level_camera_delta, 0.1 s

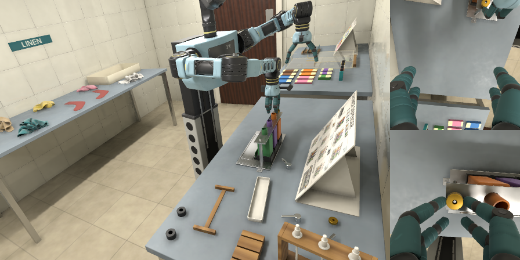R 302 535 1129, 0 100 0, -43 0 -90, 23, tips 19 -20 132, 19 20 131, -19 17 131, -19 -18 131. L 474 339 1237, 0 100 0, -92 0 40, 112, tips 19 66 131, 19 -67 131, -19 -66 131, -19 66 131. Base. Camera 686, -8 46 89, 99 17 0

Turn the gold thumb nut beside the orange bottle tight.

R507501507500564500480t500526487i500465480m500466480r500533481 L500500500500500500499t500500500i500500500m500500500r500499500 B500500500
